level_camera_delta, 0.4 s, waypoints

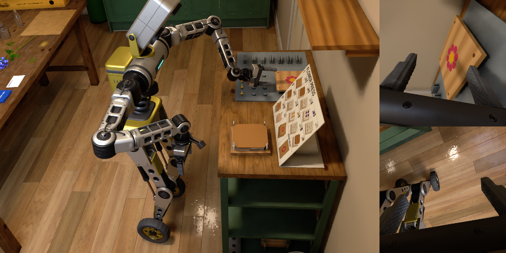R -105 1129 1047, 0 100 0, -25 0 -97, 110. L 345 1134 1624, 96 25 13, -24 97 -5, 76. Base. Camera 1253, -5 67 74, 100 8 0

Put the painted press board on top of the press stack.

R501500500 L508523542502529495500 B500500500
